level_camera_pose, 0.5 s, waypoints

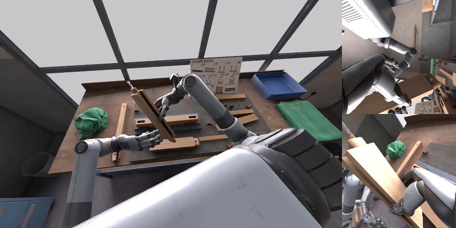R -70 446 296, -39 31 -87, -66 57 50, 54, tips 17 11 123, 27 81 125, 6 81 125, -16 82 121. L -84 481 213, 73 31 61, -66 58 48, 86, tips 16 5 124, 28 -98 125, 6 -98 125, -17 -98 121. Base. Head -24 55. Camera 742, 0 82 57, 100 0 0
R483612324461531413434557550054t500500500i500500500m500500500r500500500 L479620303573531561434558548086t500500500i500500500m500500500r500500500 B500500500 E500500

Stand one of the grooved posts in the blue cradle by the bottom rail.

R481611323460528413433557548039t503534493i498479496m500487498r500495499 Lt500499500
